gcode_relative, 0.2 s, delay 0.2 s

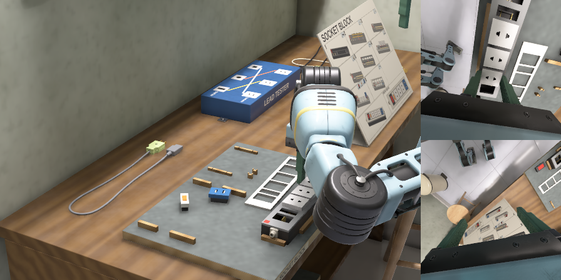R 427 60 325, 0 0 -100, 0 100 0, 110. L 326 437 66, 1 0 -100, 88 47 1, 41. Base. Camera -617 1253 733, 77 -47 -42, -52 -85 0

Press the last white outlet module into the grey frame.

T2 G91 G1 X0.2 Y0.0 Z7.9 A0.0 B0.4 C0.1 S55.8
